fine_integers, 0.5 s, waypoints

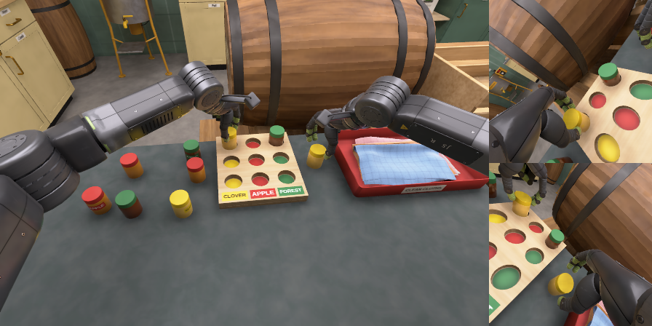R 580 -233 73, 0 0 -100, 96 27 0, 59, tips 14 10 124, 24 84 125, 6 84 125, -10 40 66, -21 39 60. L 646 8 76, 0 0 -100, -94 34 0, 36, tips 16 -22 124, 24 -73 125, 6 -74 125, -10 -43 56, -22 -42 51. Base. Head -3 42. Camera 119 -6 512, 68 -4 -73, -5 -100 0
58035,-23309,7340,19023,24996,-17,5907,1440,980,12433,2417,8383,12532,638,8390,12532,-969,4042,6608,-2141,3873,5956,64556,802,7569,-18096,25665,40,3630,1586,-2207,12385,2391,-7253,12490,608,-7419,12495,-989,-4323,5556,-2212,-4222,5056,0,0,0,-522,7340

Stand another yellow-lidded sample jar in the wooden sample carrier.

58064,-23218,5820,19011,24985,-6,5907,1454,946,12434,2414,8404,12532,634,8409,12535,-971,4044,6560,-2121,3865,5953,64671,883,6794,-18100,25668,9,2139,1643,-4207,11902,2273,-6224,12284,641,-6292,12179,-996,-4338,5523,-2179,-4228,5071,-7,-14,1,-515,7340
